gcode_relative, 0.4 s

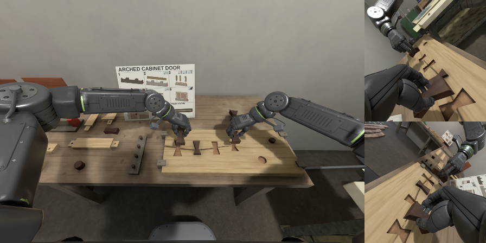R 468 -229 120, 0 0 -100, 0 100 0, 13, tips 13 26 104, 20 52 105, 6 52 106, -9 35 48, -18 35 44. L 475 4 124, 0 0 -100, -1 100 0, 15, tips 12 -25 104, 20 -52 106, 5 -52 105, -9 -35 47, -18 -35 43. Base. Head 0 48. Camera 133 -1 585, 67 0 -74, 0 -100 0

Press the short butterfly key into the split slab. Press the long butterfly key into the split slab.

T1 G91 G1 X-0.7 Y0.0 Z-12.0 A0.0 B0.0 C0.0 S0.3
T2 G91 G1 X-9.8 Y-2.5 Z-15.7 A0.0 B0.0 C0.0 S0.1
